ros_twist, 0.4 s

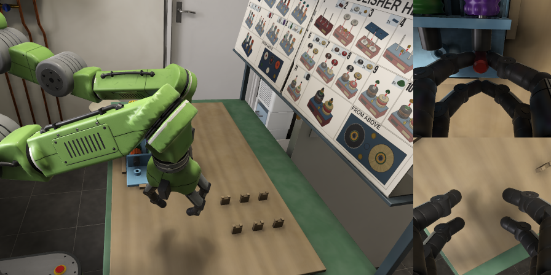R 550 -271 141, 17 30 -94, 87 -49 0, 44, tips 18 -30 146, 18 30 147, -18 30 146, -18 -30 147. L 576 -55 52, 1 1 -100, 100 0 1, 8, tips 19 10 145, 18 -14 145, -18 -5 145, -18 5 145. Base. Camera 460 -701 582, 25 80 -54, 97 -24 9

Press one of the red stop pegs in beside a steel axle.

right_twist: {linear: {x: -0.001, y: 0.001, z: 0.001}, angular: {x: 0.00, y: 0.00, z: 0.00}}
right_gripper: {position: 0.044}
right_thumb: {thumb_x: 0.000, thumb_y: 0.000, thumb_z: 0.000}
right_index: {index_x: 0.000, index_y: 0.000, index_z: 0.000}
right_middle: {middle_x: 0.000, middle_y: 0.000, middle_z: 0.000}
right_ring: {ring_x: 0.000, ring_y: 0.000, ring_z: 0.000}
left_twist: {linear: {x: 0.001, y: 0.001, z: 0.012}, angular: {x: 0.00, y: 0.00, z: 0.00}}
left_gripper: {position: 0.000}
left_thumb: {thumb_x: 0.000, thumb_y: 0.000, thumb_z: 0.000}
left_index: {index_x: 0.000, index_y: 0.000, index_z: 0.000}
left_middle: {middle_x: 0.000, middle_y: 0.000, middle_z: 0.000}
left_ring: {ring_x: 0.000, ring_y: 0.000, ring_z: 0.000}
cmd_vel: {linear: {x: 0.000, y: 0.000}, angular: {z: 0.000}}
